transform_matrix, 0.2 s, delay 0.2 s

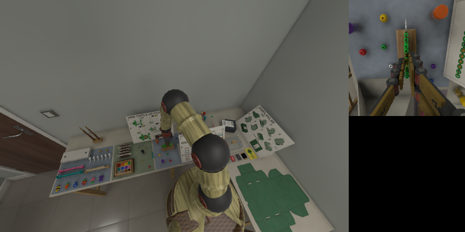R 500 73 99, 0 -1 -100, 99 -10 0, 7. Base. Camera 50 168 1110, 58 -21 -79, -33 -94 0
matrix: 0.100 0.995 -0.003 0.500 0.995 -0.100 -0.008 0.073 -0.008 -0.003 -1.000 0.099; gripper: 0.007
base: 0.000 0.000 0.000

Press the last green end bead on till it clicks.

matrix: 0.101 0.995 -0.003 0.495 0.995 -0.101 -0.007 0.072 -0.007 -0.002 -1.000 0.089; gripper: 0.000
